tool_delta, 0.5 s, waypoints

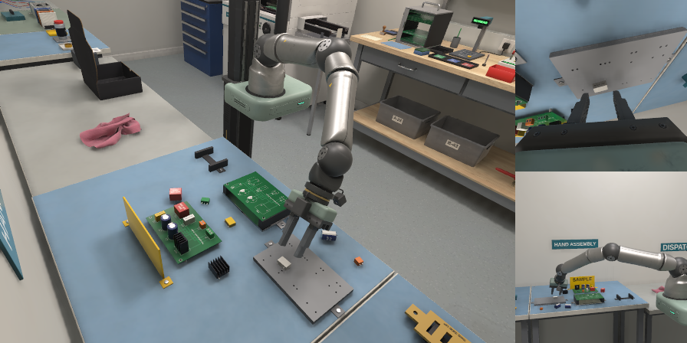R 120 576 501, -37 80 -47, 61 -17 -77, 41. Base. Camera 1485, 4 59 81, 100 -7 0

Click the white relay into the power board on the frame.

R507500507509493481500 B500500500
